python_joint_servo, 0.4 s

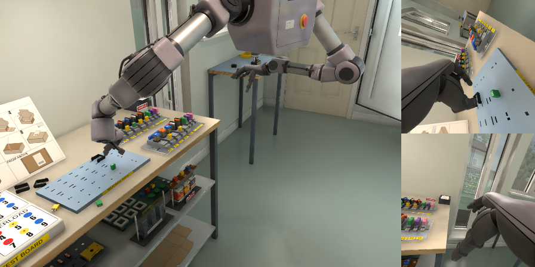R joints -46 11 139 17 -26 17, 316 -239 211, 45 38 -81, 89 -17 42, 96, tips 15 -12 123, 26 105 124, 5 106 125, -16 106 122, -40 102 103. L joints -31 67 94 137 -24 -129, 373 489 106, 56 12 -82, -41 90 -16, 18, tips 15 -24 124, 22 -69 125, 5 -44 74, -11 -40 66, -27 -38 59. Torso joints 641. Base. Camera -602 944 655, 65 -63 -44, -71 -71 -3
right.servo_j([-0.799, 0.200, 2.420, 0.300, -0.453, 0.297])
right.gripper.move(0.096)
right.move_thumb(0.015, -0.012, 0.123)
right.move_index(0.026, 0.105, 0.124)
right.move_middle(0.005, 0.106, 0.125)
right.move_ring(-0.016, 0.106, 0.122)
right.move_little(-0.040, 0.102, 0.103)
left.servo_j([-0.549, 1.170, 1.648, 2.392, -0.420, -2.253])
left.gripper.move(0.018)
left.move_thumb(0.015, -0.024, 0.124)
left.move_index(0.022, -0.069, 0.125)
left.move_middle(0.005, -0.044, 0.074)
left.move_ring(-0.011, -0.040, 0.066)
left.move_little(-0.027, -0.038, 0.059)
torso.move(0.641)
base.move(0.000, 0.000, 0.000)

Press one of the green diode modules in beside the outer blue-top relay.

right.servo_j([-0.797, 0.197, 2.421, 0.302, -0.454, 0.294])
left.servo_j([-0.466, 1.019, 1.590, 2.167, -0.487, -2.162])
left.gripper.move(0.017)
left.move_ring(-0.012, -0.041, 0.065)
